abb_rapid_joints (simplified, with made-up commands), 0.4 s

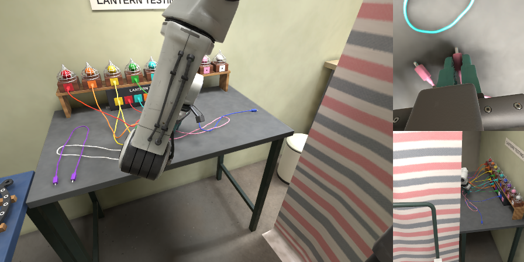R joints -103 27 124 124 -2 -98 -66, 649 -3 843, 28 24 -93, 64 -77 0, 13. Torso joints 554. Base. Camera -33 187 1309, 76 -33 -56, -39 -92 1
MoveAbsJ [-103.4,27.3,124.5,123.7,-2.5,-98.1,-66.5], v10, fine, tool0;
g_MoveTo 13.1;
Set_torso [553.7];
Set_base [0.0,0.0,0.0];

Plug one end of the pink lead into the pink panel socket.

MoveAbsJ [-95.9,17.7,110.8,128.7,0.5,-107.7,-50.5], v200, fine, tool0;
g_MoveTo 0.0;
Set_torso [552.7];
